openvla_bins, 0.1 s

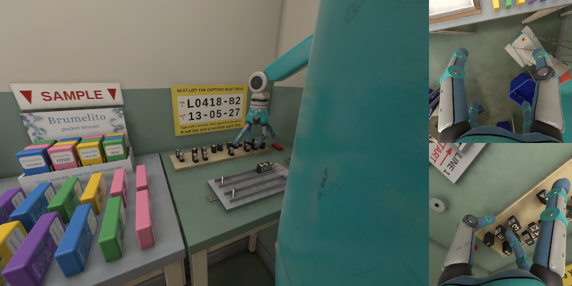R 156 -5 624, -1 93 37, -47 -33 82, 29, tips 0 -21 123, 94 0 110, 0 21 123, -96 0 108. L -351 -21 -111, 0 93 37, 50 -32 80, 126, tips 0 73 123, 73 0 123, 0 -73 123, -73 0 123. Base. Head -60 22. Camera 284, 0 -93 -37

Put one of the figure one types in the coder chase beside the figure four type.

129 122 144 128 126 127 58 128 128 128 128 128 128 128 128 128 128 128 128 128 128 128 128 128 128 255 128 128 128 128 128 128 128 128 128 128 128 128 128 128 128 128 128
